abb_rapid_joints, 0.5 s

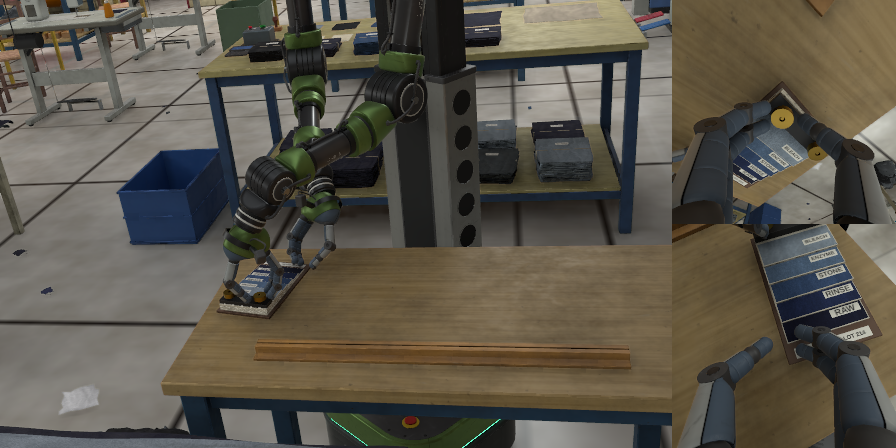R joints -51 -2 77 34 -25 85, 418 149 889, 63 17 -76, 27 -96 1, 24, tips 0 -21 145, 12 20 147, -12 20 146. L joints 1 10 75 15 -49 155, 582 209 907, -3 1 -100, 95 -31 -3, 29, tips 0 24 145, 12 -23 147, -12 -22 146. Torso joints 822. Base. Camera 1219 1368 1670, -53 -73 -44, -77 63 -12
T_ROB_R: MoveAbsJ [-50.6,-2.4,76.8,34.0,-25.3,85.0], vmax, fine, tool0;
T_ROB_R: g_MoveTo 24.1;
T_ROB_R: Set_thumb [0.0,-21.1,145.4];
T_ROB_R: Set_index [11.5,20.0,147.0];
T_ROB_R: Set_middle [-11.5,20.3,146.2];
T_ROB_L: MoveAbsJ [0.9,10.1,74.7,15.2,-49.0,154.7], vmax, fine, tool0;
T_ROB_L: g_MoveTo 29.0;
T_ROB_L: Set_thumb [0.0,23.6,145.0];
T_ROB_L: Set_index [11.5,-22.6,146.5];
T_ROB_L: Set_middle [-11.5,-22.4,146.3];
Set_torso [821.8];
Set_base [0.0,0.0,0.0];

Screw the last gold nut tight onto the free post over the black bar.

T_ROB_R: MoveAbsJ [-50.4,-2.4,76.0,35.5,-25.1,83.8], vmax, fine, tool0;
T_ROB_R: g_MoveTo 26.7;
T_ROB_R: Set_thumb [0.0,-21.4,145.5];
T_ROB_R: Set_index [11.5,19.9,147.0];
T_ROB_R: Set_middle [-11.5,24.3,148.6];
T_ROB_L: MoveAbsJ [0.8,10.2,74.6,14.8,-48.7,155.3], vmax, fine, tool0;
T_ROB_L: g_MoveTo 17.6;
T_ROB_L: Set_thumb [0.0,17.1,145.0];
T_ROB_L: Set_index [11.5,-14.8,146.6];
T_ROB_L: Set_middle [-11.5,-16.2,146.3];
Set_base [0.1,-0.2,0.0];
